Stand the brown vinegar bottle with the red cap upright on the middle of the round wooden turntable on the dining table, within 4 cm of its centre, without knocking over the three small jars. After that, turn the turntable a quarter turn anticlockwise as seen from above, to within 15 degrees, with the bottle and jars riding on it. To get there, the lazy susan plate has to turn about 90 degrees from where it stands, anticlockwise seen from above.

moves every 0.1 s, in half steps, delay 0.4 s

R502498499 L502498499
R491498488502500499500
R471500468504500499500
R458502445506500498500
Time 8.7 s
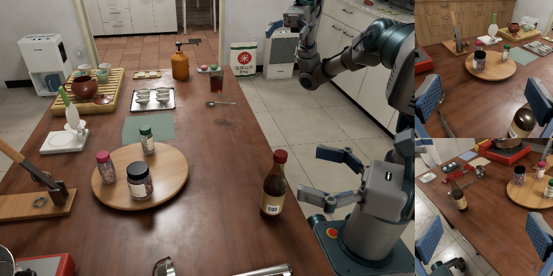C536 R555566471448531421419511557096e607624524 L537580336416513553553496585096e642618279

R453506425508500499500
R456508414508500499500
R462508408508502499500e435464492
R467508405510502498500e426468478
R473508403510500498500e420472463
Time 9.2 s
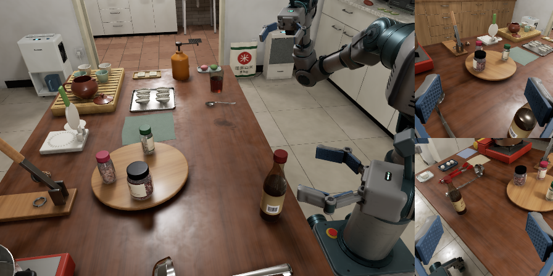C536 R546567460449536422419509558096e601618526 L537580337416513553553496585096e642618279

R481510402508500497500e419478449
R487512400509500497500e418486434
R491514401510500498500
R497516399510500498500
R504522401509500497500
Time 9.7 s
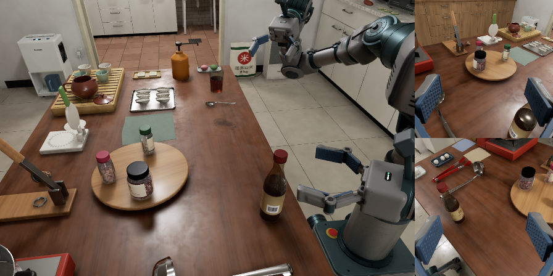C536 R536571434450544426419507559096e581610519 L537581336416513553553496585096e642618279

R508524401509500497500
R513528403510500498500
R519534406510500498500
R523540413509500497500 L503496503
R527548418509500497500
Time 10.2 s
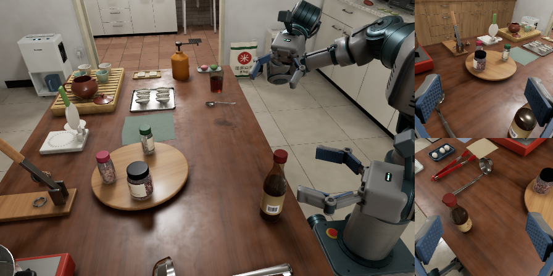C536 R534577406451553431420504559096e563607497 L537581336416513553553496585096e642618280

R526548437508500497500
R522544462504500499500
R515530484502500499500
R509512497
hold
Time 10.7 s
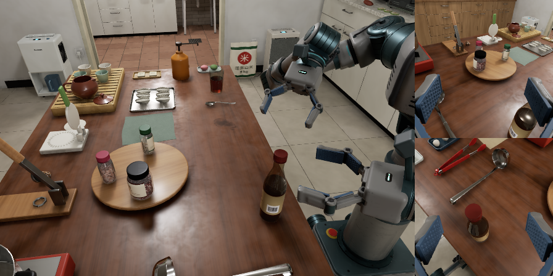C536 R539590383453561436420500560096e558609477 L537581336416513553553495585096e642618280

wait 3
R501496504
R502494506
hold
hold
R500500500
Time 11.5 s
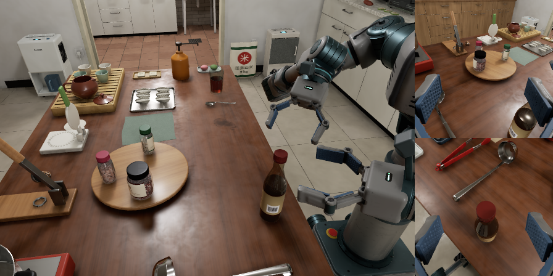C536 R541594381453562437420500560096e559611476 L537580336416513553553496585096e642618280

R494520489
R486542480
R482552475
R482554475500500500460
R486544480
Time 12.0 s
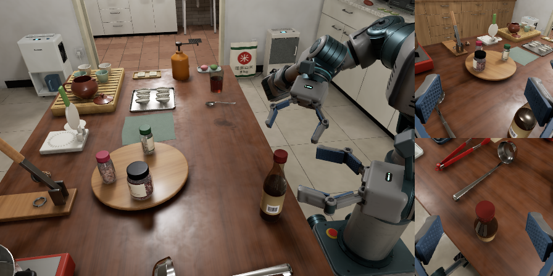C536 R541595381453562437420500560096e559612476 L537580336416513553553496585096e642618280

R490530484498500501500
R495514493
R500504500
hold
R503496503500500500460
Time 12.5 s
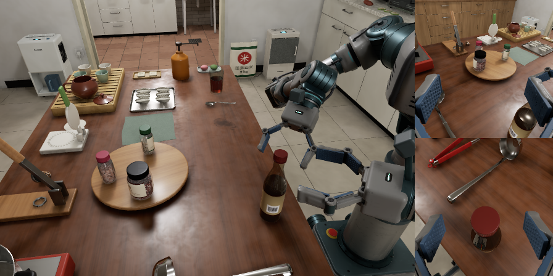C536 R536608374453562437420500560077e563618475 L537581336416513553553496585096e642618280

R503496501500500500460
R501496502500500500460
R501496502500500500460
R503496503500500500471
hold
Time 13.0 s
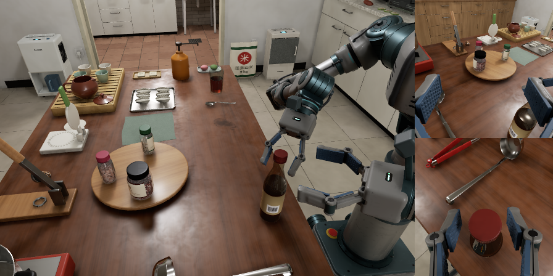C536 R535610373453562437420500560051e564618475 L537580336416513553553496585096e642618280

hold
hold
hold
R501470502
R501442502
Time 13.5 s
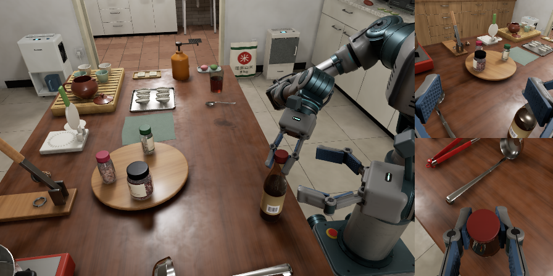C536 R535610373453562437420500560028e564618475 L537580336416513553553496585096e642618280

R501412502499502503500
R498392505499506503500
R488386509498508501500
R471394515498512501500
R450406525499514503500
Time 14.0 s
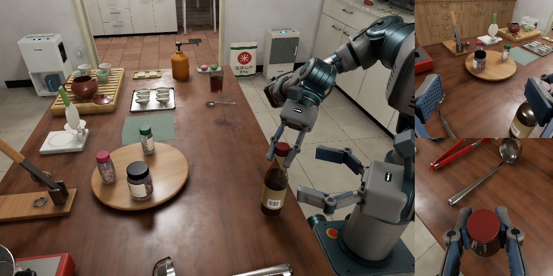C536 R535600373453562438420500560028e559613471 L537581336416513553553496585096e642618280

R430424534499516503500
R415448540499518503500
R405468543499520503500e493480515
R402482547498520501500
R402492547500520500500
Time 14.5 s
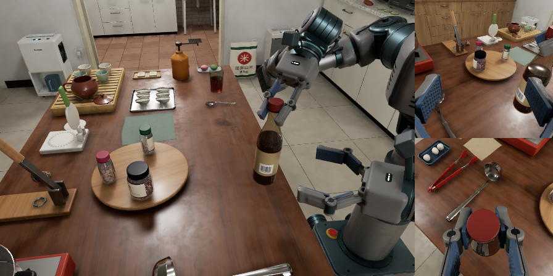C536 R524574378446562443427500569028e550595466 L537581336416513553553496585096e642618280

R402494547501522502500
R402494547501522502500
R402496547500522500500
R402494547500522500500
R402494547501520502500
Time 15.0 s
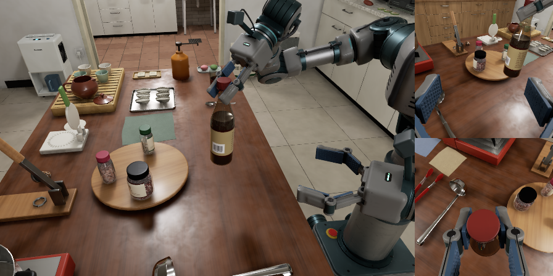C536 R496570390436562454442500581028e549590471 L537580336416513553553496585096e642618279

R402494547501520502500
R402494547501520502500
R403494544499518503500
R404502546499518503500
R410516544501516502500
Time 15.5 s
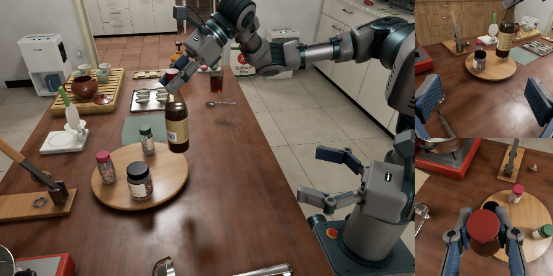C536 R468570402429562467458500591028e547583471 L537581336416513553553496585096e642619279

R430544534501512502500
R451572524501510502500
R476586515e502528495
R496584508500502500500
R506568504
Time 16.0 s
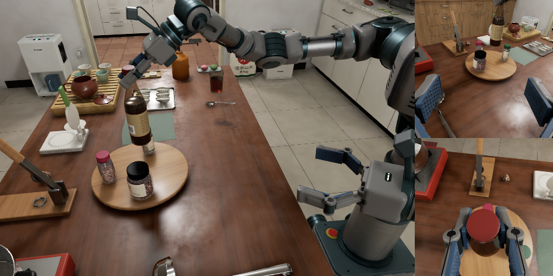C536 R443576413425562478472500596029e546575465 L536581336416513553553496585096e642619280

R507546502
R506520500
hold
hold
R505494502
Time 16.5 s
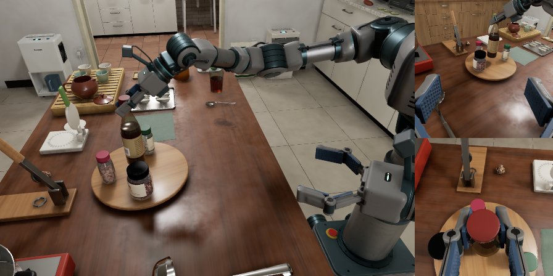C536 R439597415424561480475500597028e547585466 L536581336416513553553496585096e643618280

hold
hold
R507494502
hold
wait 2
R503508503
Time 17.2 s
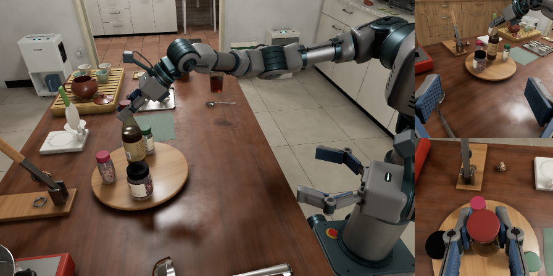C536 R439598415424562480475500597028e548585466 L536581336416513553553496585096e643618280

R503522503
R505524502
R505514502
R505504502
hold
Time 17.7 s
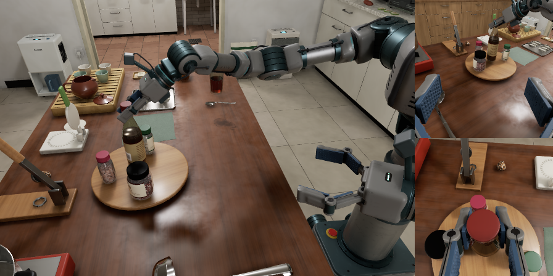C536 R440601415424562480475500597028e548587466 L537581336416513553553496585096e643618280

hold
hold
R503500503500500500534
hold
hold
hold
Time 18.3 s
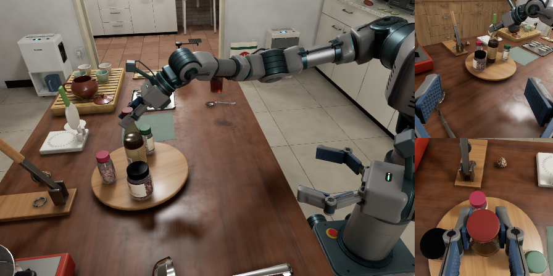C536 R440604415424561480475500597028e548588467 L537581336416513553553496585096e643618280

hold
hold
R514492503
R533490509
R554490512
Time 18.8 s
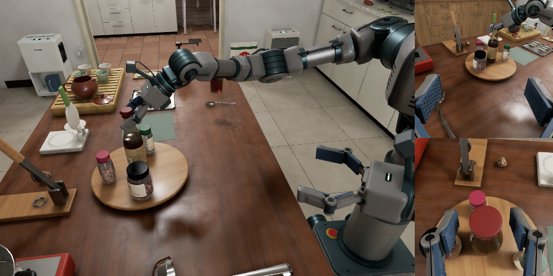C536 R440604415424561480475500597063e548588467 L537581336416513553553496585096e642618280

R567490509
R565494504499500498500
R552498498
R535500498
hold
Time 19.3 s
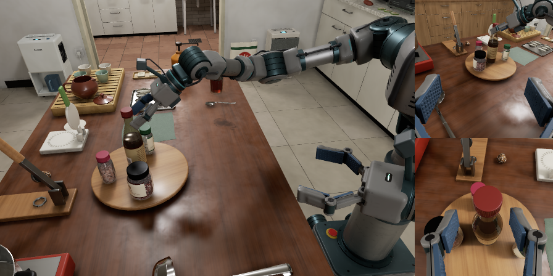C536 R450602417423561481475500597063e551594475 L537580336416513553553496585096e642618280

hold
hold
R503496501
hold
R503496501
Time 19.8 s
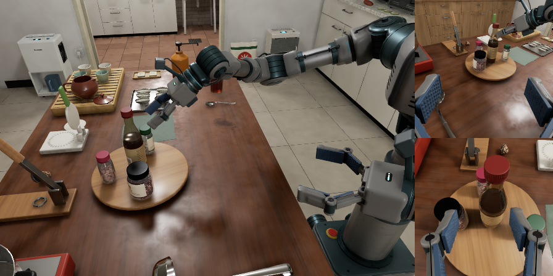C536 R457603416424562481475500597063e552597479 L537580336416513553553496585096e642618280

hold
R501496502
hold
R503496501
hold
R506498498500500500460
R520510484500504500460
R534524466500508500460e501512485
R548536450499512498460e496500484
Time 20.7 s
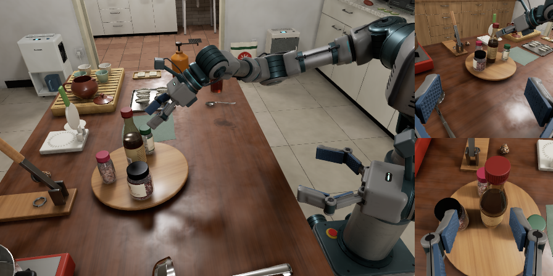C536 R457602416424562480475500597063e552597479 L537580336416513553553496585096e642618280

R554544444499516498464e492486479
R551558447501520497500e490482474
R543570454501520497500e490482467
R528582473500520496500e491484469
R512588487499518496500e493486470
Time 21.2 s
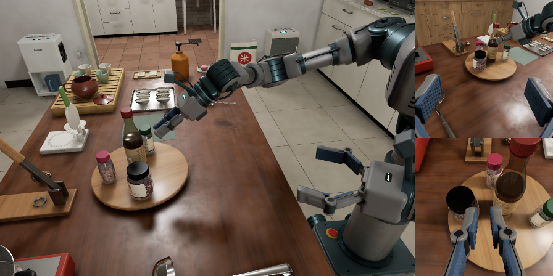C536 R467611405423562487484500599000e552597476 L537580336416513553553496585096e642618279

R502592499499512496500e495488476
R498588505499508498500e496488478
R499568509e496492482
R500548506e497494486
R501530504e500496487
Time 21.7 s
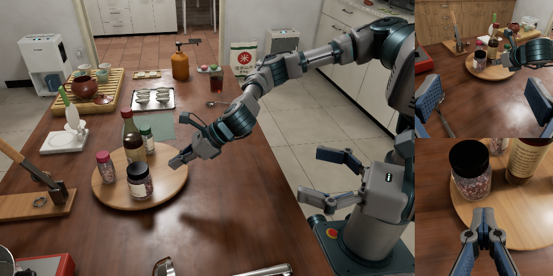C536 R472634397423564501501500600000e550593469 L537580336416513553553496585096e642618279

R503520501e500500487
R503512501e501502491
hold
hold
hold
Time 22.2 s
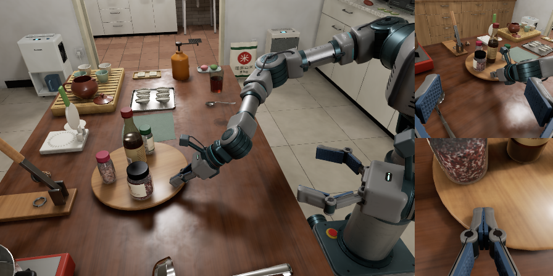C536 R471647398423563502503500600000e549591466 L537580336416513553553496585096e642618280

R512512521500494496500
R520512542500486496500
R523514558501482497500
R520514565501480497500
R513514570500480496500
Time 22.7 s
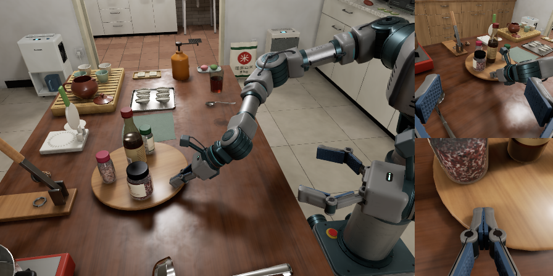C536 R472647399423563501501500600000e549591468 L537581336416513553553496585096e642618280

R505514573500482496500e516488573
R496516572501482497500
R489516570503480497500
R481516569503480497500
R474516567501482497500
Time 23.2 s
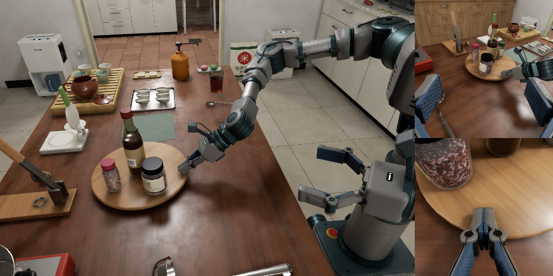C536 R476647416424563486482501598000e553588491 L537580336416513553553496585096e642618280

R466516564501482497500e507478525
R460518559503480497500
R455518553503480497500
R457520546501480497500
R462520535501484497500
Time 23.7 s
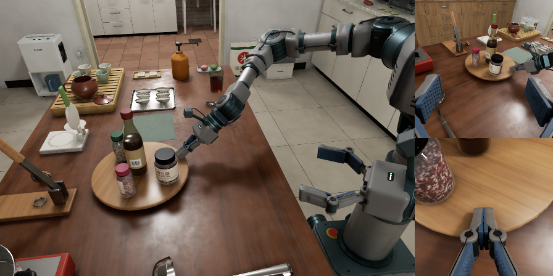C536 R471646433428563472464501593000e557583505 L537580336416513553553496585096e642618279

R469518526504490499500
R482518515
hold
R503518503503500497500
hold
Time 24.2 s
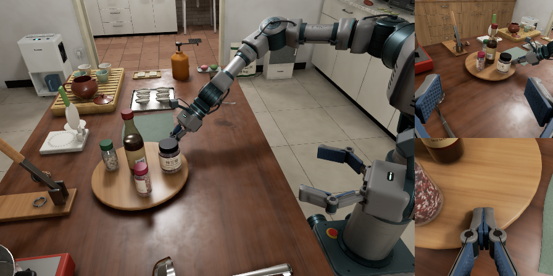C536 R460646443433563460449501586000e554572502 L537580336416513553553496585096e642619279

hold
R506500500e501504502
R509480501e507496514
R510448505e512486526
R517420506500500500540e516468532
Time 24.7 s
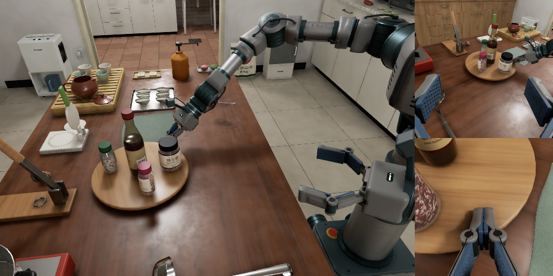C536 R459646444433563460448500586000e553570500 L537580336416513553553496585096e642618279

R530416517500500500540
R541422523500498500540
R546424528500498500540
R547428530500500500540
R539442524497500499540
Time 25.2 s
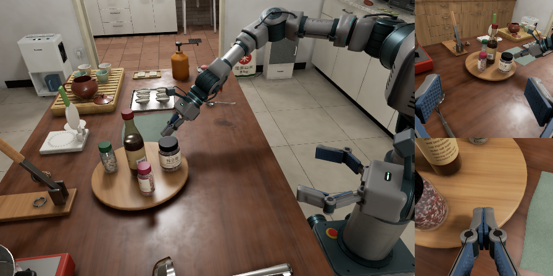C536 R462632446434564461449500586009e558564509 L537580336416513553553496585096e642619279

R530458517497500499531
R516478509
hold
R502498499
hold
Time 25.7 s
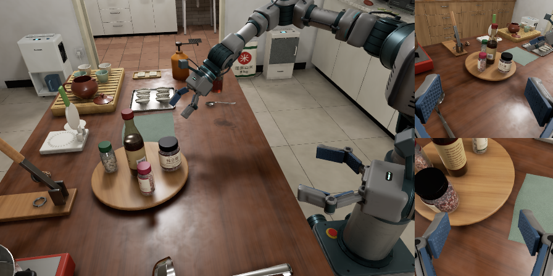C536 R472616453434564461449500586096e568556522 L537580337416513553553496585096e642619279

hold
hold
hold
R502498499
hold
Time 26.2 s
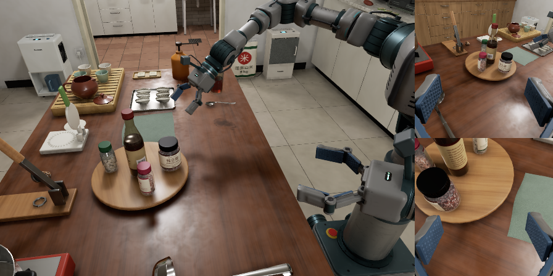C536 R473615453434564460449500586096e569556522 L537580336416513553553496585096e642619279

hold
hold
hold
hold
hold
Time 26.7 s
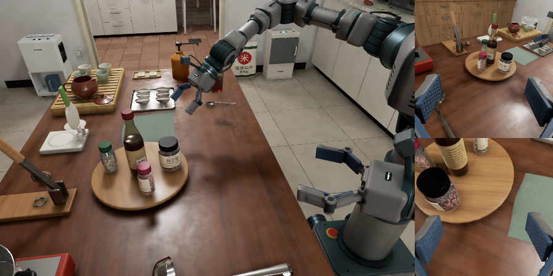C536 R473615453434564460449500586096e569556522 L537580336416513553553496585096e642619279

done
